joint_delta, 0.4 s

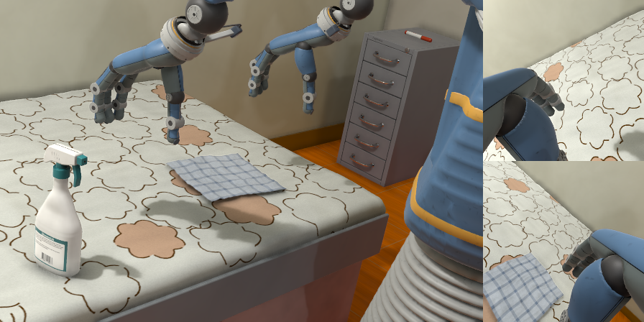R joints 129 -1 6 121 12 30 -9, 631 -219 702, 0 0 -100, 100 -1 0, 134, tips 27 -5 199, 37 154 200, 7 156 200, -22 157 194. L joints 126 -3 1 104 0 16 2, 735 239 713, 0 0 -100, -100 1 0, 134, tips 27 5 198, 37 -153 200, 7 -156 200, -22 -157 194. Torso joints 141. Camera -131 1452 1303, 41 -82 -40, -85 -50 14

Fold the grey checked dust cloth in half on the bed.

R387482485403547518524465t500518500i500481500m500480500r500480500 L443471539446470507479463t500480500i500520500m500520500r500520500
